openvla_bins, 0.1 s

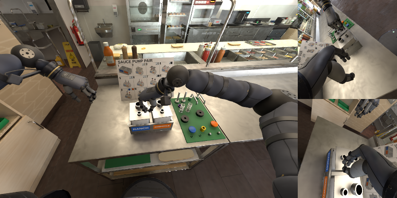R -7 52 482, 1 71 70, -95 -21 22, 5, tips 15 36 124, 24 55 126, 6 56 126, -10 42 59, -22 41 54. L -300 4 464, 0 72 70, -100 3 -3, 44, tips 15 -17 124, 23 -76 126, 6 -77 125, -10 -40 66, -21 -39 59. Base. Camera 562, 0 -71 -71

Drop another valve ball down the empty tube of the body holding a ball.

119 130 131 129 131 130 0 128 128 128 128 128 128 128 128 128 128 129 127 128 128 128 128 128 128 128 128 128 117 128 128 128 128 128 128 128 128 128 128 128 128 128 128 128 128 128 128
